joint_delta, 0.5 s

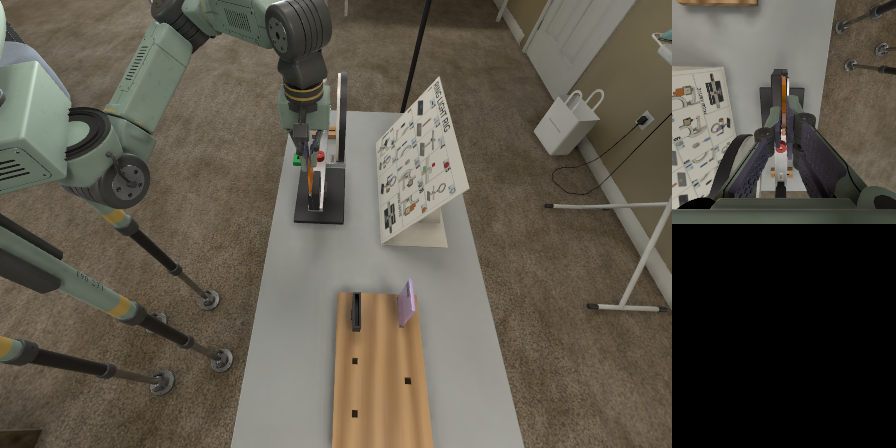R joints -47 114 67 111 59 101 43, 607 -108 1031, 0 0 -100, -91 43 0, 3. Torso joints 613. Base. Camera 473 -536 1475, 23 49 -84, 92 -40 2

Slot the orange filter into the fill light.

R500490513512512488497497 B500500500
